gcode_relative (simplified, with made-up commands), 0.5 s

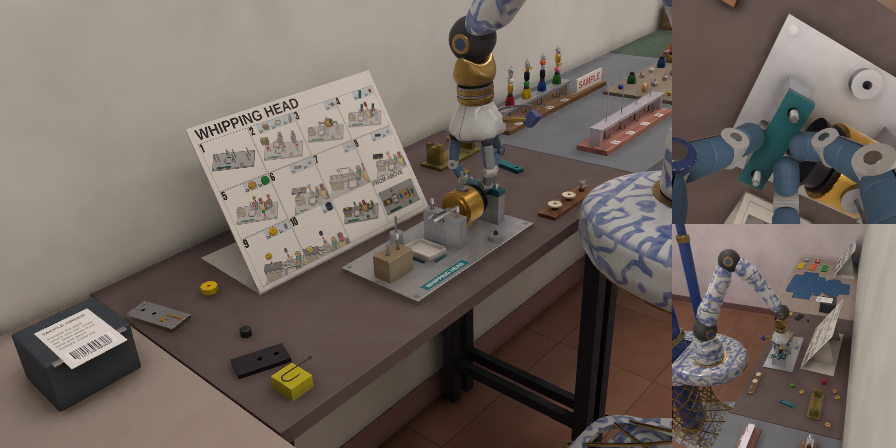R 389 127 80, -3 -4 -100, 4 100 -4, 16, tips 0 -24 147, 11 7 145, -9 7 145. Base. Camera -257 1056 581, 66 -60 -45, -70 -71 -9

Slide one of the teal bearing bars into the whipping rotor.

G91 G1 X-0.7 Y0.6 Z-0.6 A0.0 B0.0 C0.0 S1.5
M100 (thumb) 0.0 -2.1 0.1
M100 (middle) -1.5 0.4 -0.1
